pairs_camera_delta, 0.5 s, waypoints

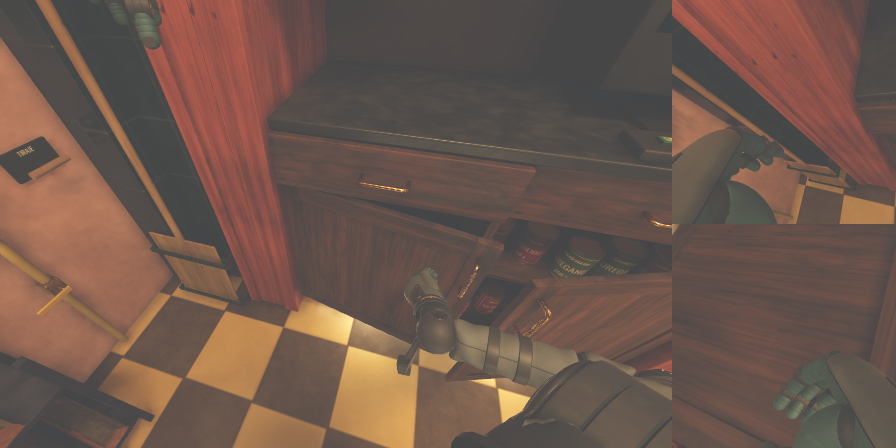R 233 170 647, 70 18 69, -54 -49 68, 29, tips 15 25 125, 21 69 125, 4 69 125, -12 69 122, -27 71 109. L -189 -203 276, 0 71 71, 44 63 -63, 96, tips 15 12 123, 21 -106 124, 4 -106 125, -13 -107 122, -28 -104 102. Camera 717, 0 -70 -71

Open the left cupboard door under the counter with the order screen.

R: position x=+29 y=+0 z=-13 rotation rx=+16.3 ry=+8.5 rz=-7.5 grip=-1 thumb thumb_x=+0 thumb_y=+1 thumb_z=+0 index index_x=+0 index_y=+0 index_z=+0 middle middle_x=+0 middle_y=+0 middle_z=+0 ring ring_x=+0 ring_y=+0 ring_z=+0 little little_x=+0 little_y=+0 little_z=+0 | L: position x=+0 y=+0 z=+0 rotation rx=+0.1 ry=+0.0 rz=+0.0
